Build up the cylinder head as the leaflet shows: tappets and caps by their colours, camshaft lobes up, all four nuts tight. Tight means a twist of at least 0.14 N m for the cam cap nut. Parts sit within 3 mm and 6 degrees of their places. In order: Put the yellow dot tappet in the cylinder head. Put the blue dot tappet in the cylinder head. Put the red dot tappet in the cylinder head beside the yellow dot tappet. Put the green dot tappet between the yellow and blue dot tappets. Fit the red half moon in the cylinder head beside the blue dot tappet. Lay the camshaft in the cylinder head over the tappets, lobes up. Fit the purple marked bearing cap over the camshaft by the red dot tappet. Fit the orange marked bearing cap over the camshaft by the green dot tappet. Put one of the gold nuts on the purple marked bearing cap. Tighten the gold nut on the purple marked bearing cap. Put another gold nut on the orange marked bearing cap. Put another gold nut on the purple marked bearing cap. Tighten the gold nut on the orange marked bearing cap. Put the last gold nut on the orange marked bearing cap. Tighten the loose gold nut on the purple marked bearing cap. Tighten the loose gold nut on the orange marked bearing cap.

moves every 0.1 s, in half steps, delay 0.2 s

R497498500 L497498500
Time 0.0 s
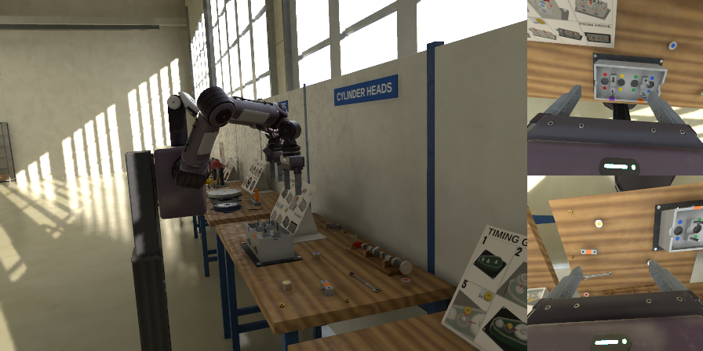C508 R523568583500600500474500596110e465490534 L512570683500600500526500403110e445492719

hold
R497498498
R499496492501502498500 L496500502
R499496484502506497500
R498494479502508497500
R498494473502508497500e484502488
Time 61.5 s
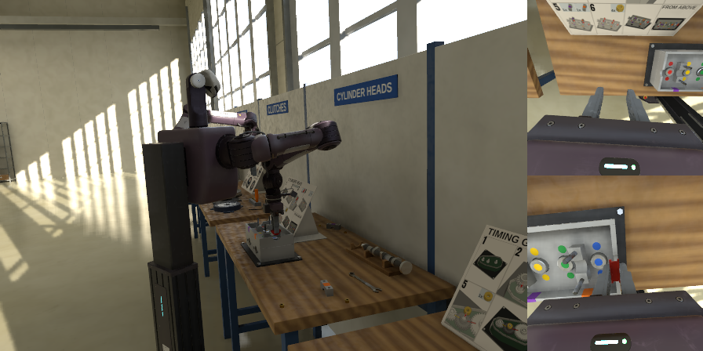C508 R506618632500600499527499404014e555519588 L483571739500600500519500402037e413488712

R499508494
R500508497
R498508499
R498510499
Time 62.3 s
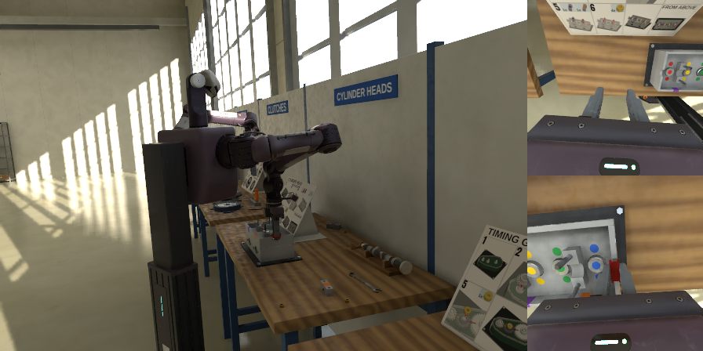C508 R506623632500600500527500404014e555522587 L483571739500600500519500402037e413488712

R498508499
R498510499
R497508498
hold
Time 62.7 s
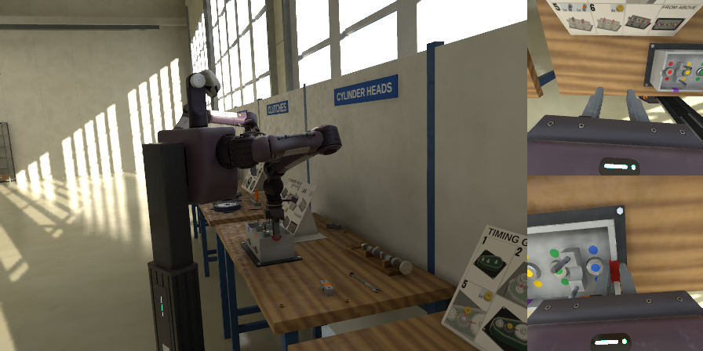C508 R507625632500600500527500404014e555523588 L483571739500600500519500402037e413488712

hold
R498498499
hold
hold
hold
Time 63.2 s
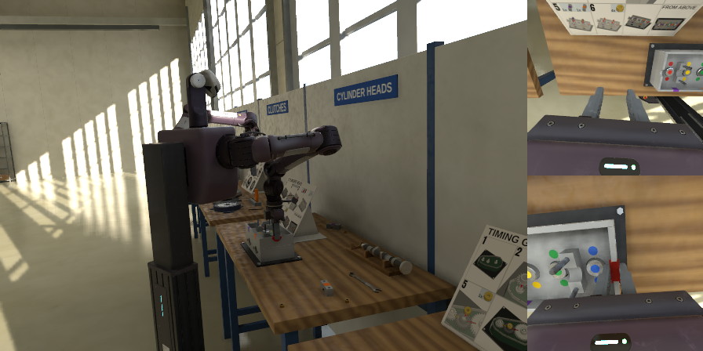C508 R507625632500600500527500404014e555523588 L483571739500600500519500402037e414488712

R500500497500500500512
hold
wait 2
R498498499
hold
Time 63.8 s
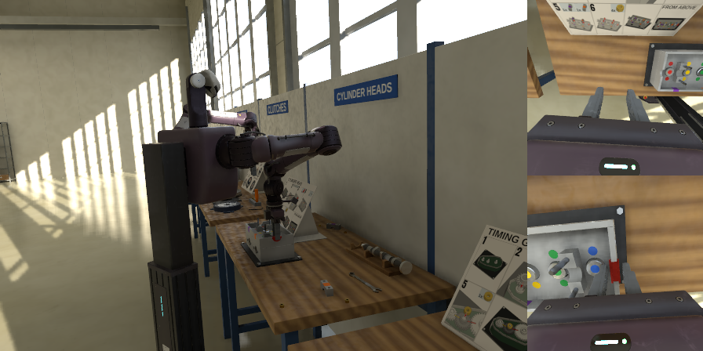C508 R507625632500600500527500404026e555523588 L483571739500600500519500402037e413488712

R498492499
R497476498
R510466493500504500522
R539468484500510500500
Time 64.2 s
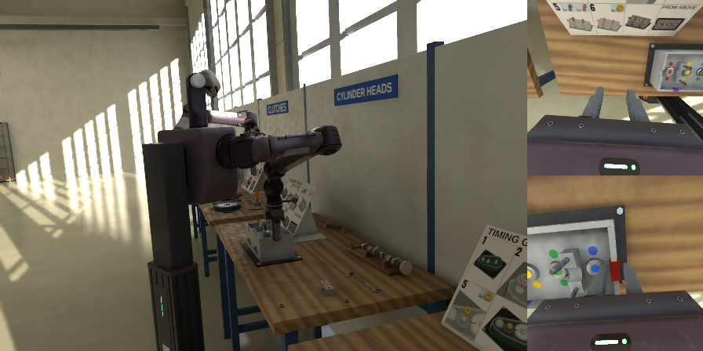C508 R507624632500600500527500404026e555522587 L483571739500600500519500402037e413488712

R566478475500518500500
R587488468500524500500
R597494467500528500500
R594498468500534500500e494500421
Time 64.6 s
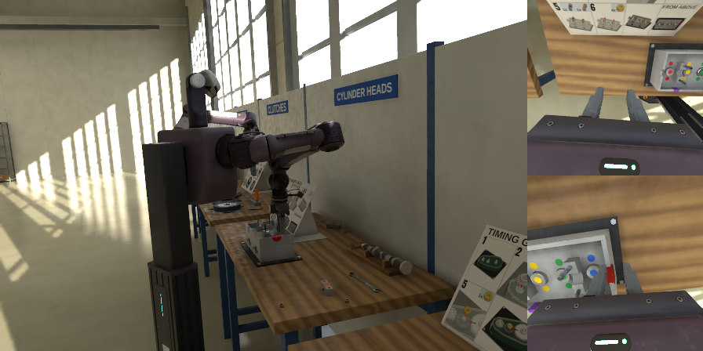C508 R517618629500600500517500401040e557520571 L483571739500600500519500402037e413488712

R587500470500536500500e492500434
R578502473500536500500e492504451
R570502477500536497500
R564502478500538497500
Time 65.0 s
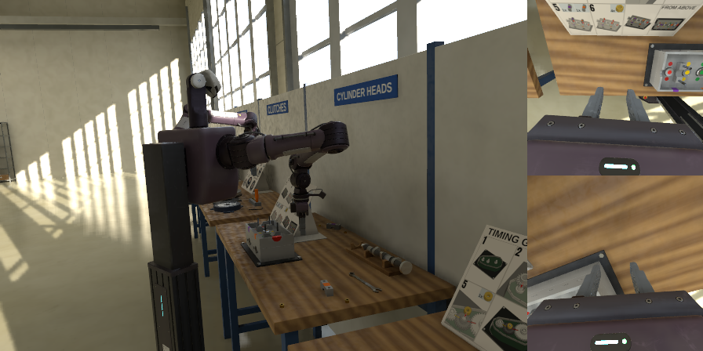C508 R536618623499600500495500400048e556520558 L484571739500600500519500402037e414489712

R560502477500538500500
R558500479500536500500
R557500480498536499500
R557500480498536499500
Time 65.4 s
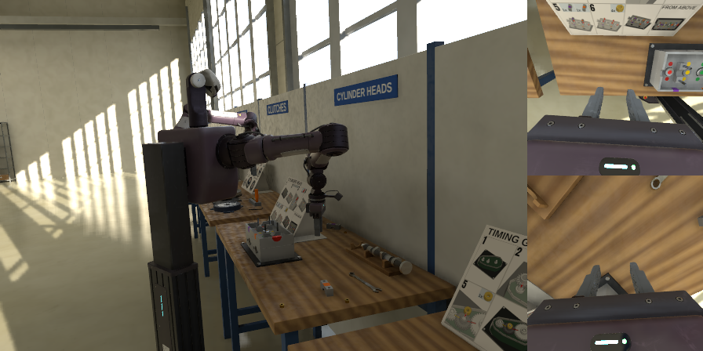C508 R552619618499600501464500407048e554522548 L483571739500600500519500402037e414488712

R557500480501536498500
R557500480501536498500
R558500479498536499500
R561500478498536499500e503496510
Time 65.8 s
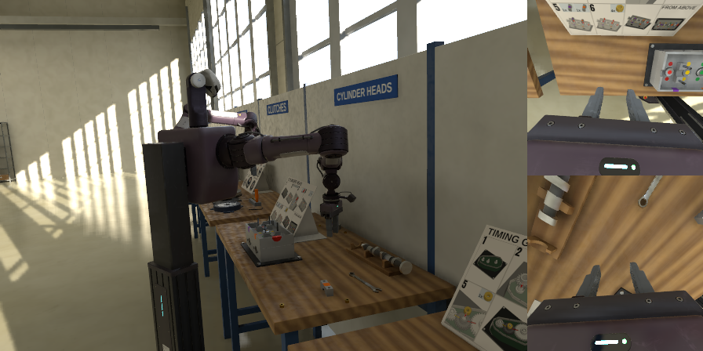C508 R566619614500600501439500421048e553523545 L484571739500600500519500402037e414488712

R567502478501536498500e503496510 L497500500
R575502476501538498500
R582502471498536499500
R590504470498534499500
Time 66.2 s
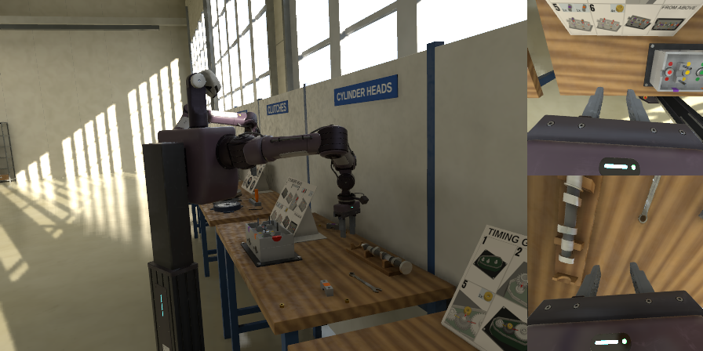C508 R581620609500600500419500441048e553523546 L484571739500600500519500402037e414488712

R591508468500530500500
R582510474501522498500
R564512478500516497500
R539516484498512499500
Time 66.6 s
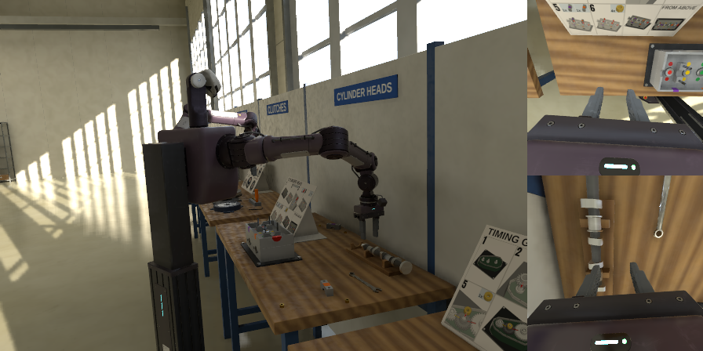C508 R601622603499600500407499462048e555524553 L484571739500600500519500402037e414488712

R519514492498508499500
R504508498
R498500499501500498500
hold
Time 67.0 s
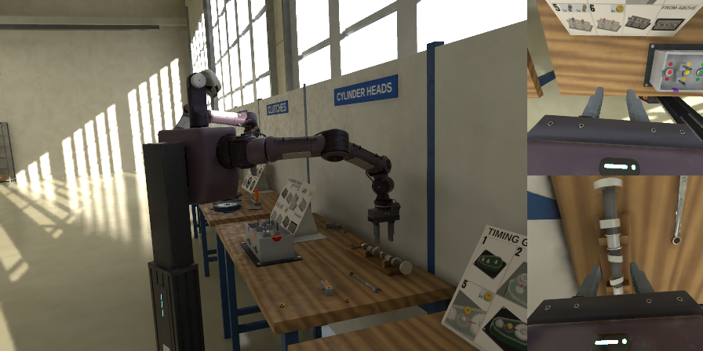C508 R610625600500600499405499470048e556526557 L484571739500600500519500402037e413488712

hold
hold
hold
R494496501
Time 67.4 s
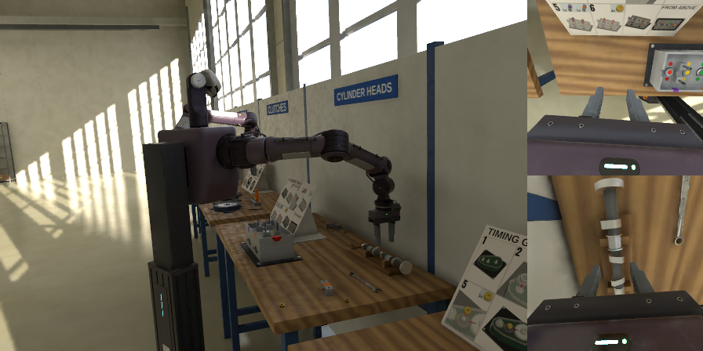C508 R610625600500600500405500470048e556526557 L484571739500600500519500402037e413488712

hold
hold
hold
R497520500502500491500
R500540500505500484500
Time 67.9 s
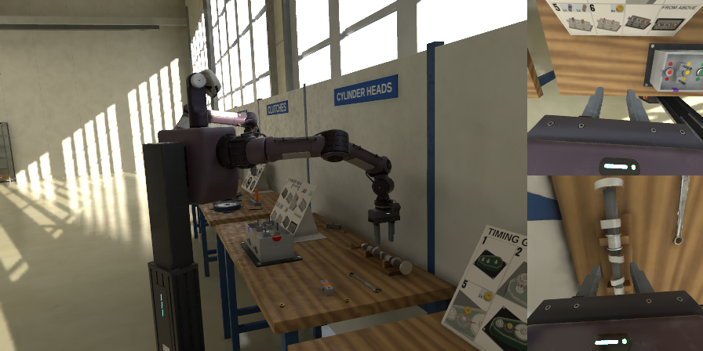C508 R610625600500600500405500470048e556526556 L484571739500600500519500402037e413488712

R498542499505500484500e498510486
R497536500504500488500
R499532502
R497532500
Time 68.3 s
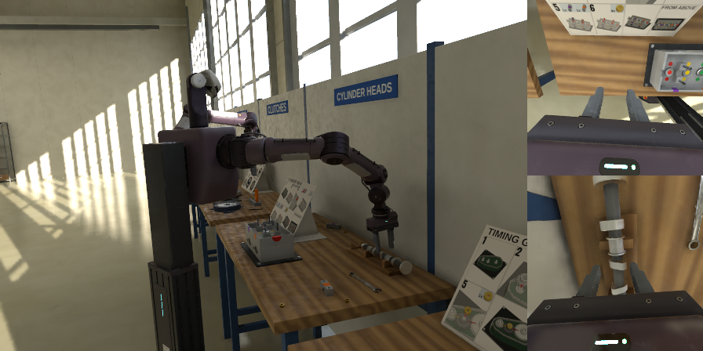C508 R610633600510599503405510470048e555528553 L484571739500600500519500402037e413489712

R497528500501500498500
R496524499
R497512498
hold
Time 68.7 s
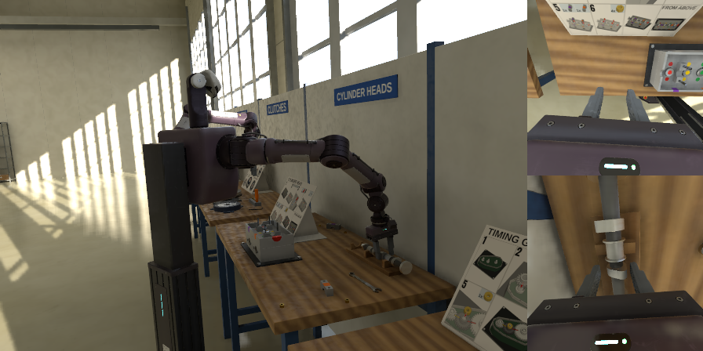C508 R610641600511599503405512470048e556531554 L484571739500600500519500402037e413489712

hold
R497496500500498500460
R497498500500498500460
R497498500500500500460
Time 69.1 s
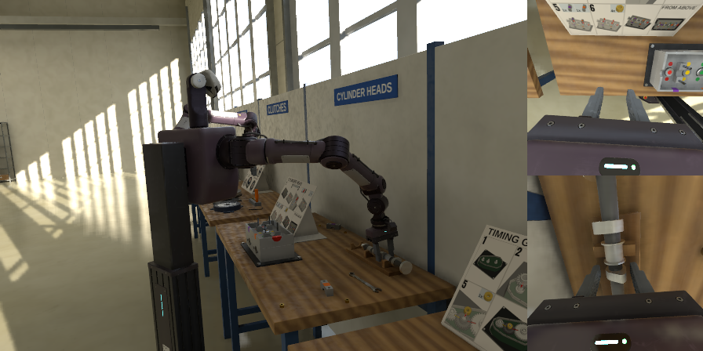C508 R610642600511599504406512469048e556532554 L484571739500600500519500402037e413489712

hold
hold
R497498500500500500460
hold
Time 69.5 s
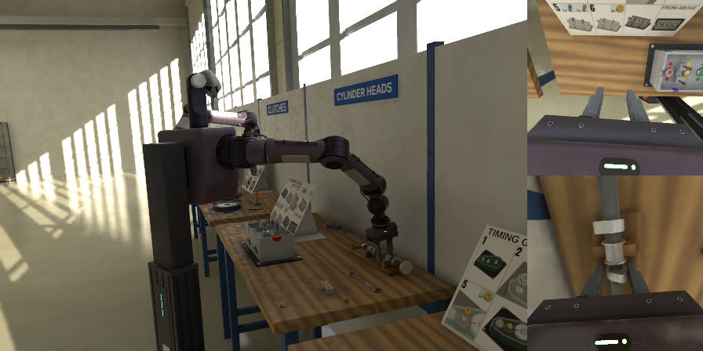C508 R610642600511599503406512469032e556532554 L484571739500600500519500402037e413489712

hold
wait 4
R500486500
R500476500
R499466502
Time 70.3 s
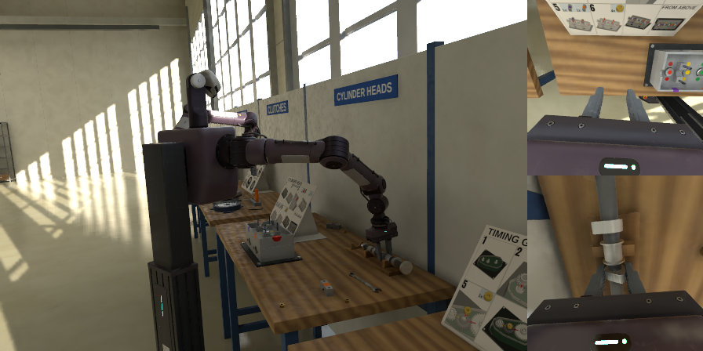C508 R610642600511599503406511469032e556532554 L484571739500600500519500402037e414489712

R495460504
R492462504501498498500
R488456506501494498500
R480456513501488498500
